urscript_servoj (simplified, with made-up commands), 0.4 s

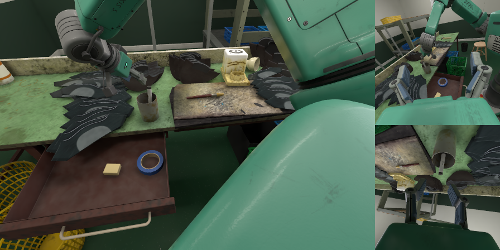R joints 136 11 31 99 101 71 -51, 571 -290 354, 28 -58 -76, 90 43 1, 50. L joints 139 29 28 93 49 -73 63, 501 115 546, -19 -98 -7, -98 19 0, 116. Torso joints 240. Base. Camera 101 -56 625, 49 -51 -70, -72 -70 0
right: servoj([2.3792, 0.1906, 0.5456, 1.7276, 1.7713, 1.2371, -0.8963])
right: rq_move(145)
left: servoj([2.4225, 0.5128, 0.4813, 1.6241, 0.8599, -1.2662, 1.1013])
left: rq_move(0)
set_torso([0.240])
set_base([0.000, 0.000, 0.0000])

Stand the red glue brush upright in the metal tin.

right: servoj([2.4574, 0.4764, 0.4677, 1.8122, 1.7703, 1.1370, -0.8972])
set_base([0.000, 0.000, 0.0004])
